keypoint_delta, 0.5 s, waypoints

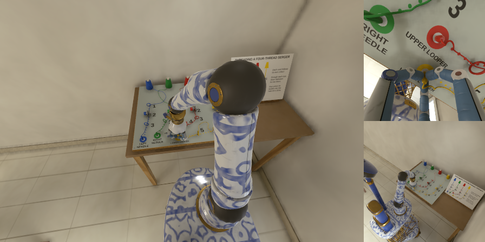R -21 633 392, -1 100 0, 95 1 30, 6, tips 0 -10 132, 10 6 132, -10 6 132. Base. Head -6 51. Camera 1426, 0 78 62, 100 0 0

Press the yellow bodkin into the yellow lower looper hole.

R500499500506500501495500498t500509494i488493491m513493490 B500500499 E501500
